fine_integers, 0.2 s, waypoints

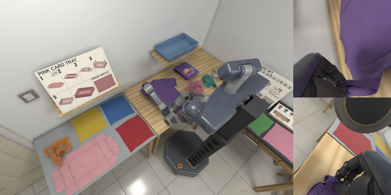R 287 131 46, 8 16 -98, 1 99 16, 0, tips 17 45 122, 26 57 126, 5 54 125, -13 50 122, -28 52 109. L 613 169 106, 47 27 -84, -38 92 8, 0, tips 15 -50 120, 18 -60 126, 3 -53 125, -12 -49 122, -27 -51 109. Base. Camera -94 700 1225, 45 -36 -81, -60 -80 2
28734,13075,4582,298,30521,2458,0,1728,4501,12239,2564,5660,12570,478,5415,12495,-1280,5032,12150,-2786,5214,10909,61252,16883,10639,-4708,25463,2468,0,1464,-5042,11983,1764,-5955,12648,290,-5291,12459,-1201,-4925,12170,-2720,-5130,10943,0,0,0

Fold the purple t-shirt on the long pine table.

28704,12667,4956,354,30459,3001,0,1998,7266,10716,1976,3799,11724,458,4620,12122,-1268,5124,12206,-2769,5306,10911,61271,15163,11760,-4038,24674,2972,0,1940,-7069,10815,1993,-3610,11689,467,-4595,12044,-1202,-5010,12172,-2800,-5223,10944,-16,46,4
